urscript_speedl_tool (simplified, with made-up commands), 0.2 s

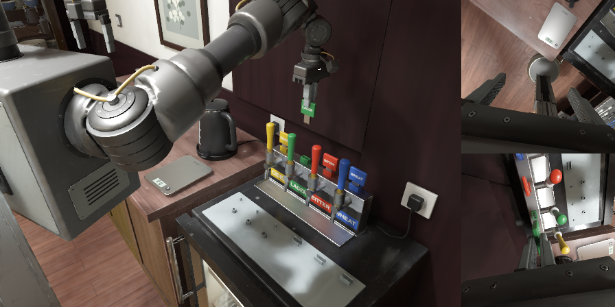R 221 399 921, -1 100 0, -80 -1 -61, 8. L -386 208 933, 0 100 0, 87 0 -50, 110. Base. Camera 766, -2 53 85, 100 4 0

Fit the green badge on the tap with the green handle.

right: speedl(in_tool([-0.025, -0.045, 0.186, 0.00, 0.00, 0.00]), a=5)
right: rq_move(241)
left: speedl(in_tool([0.000, 0.000, 0.000, 0.00, 0.00, 0.00]), a=5)
left: rq_move(0)
set_base([0.000, 0.000, 0.00])
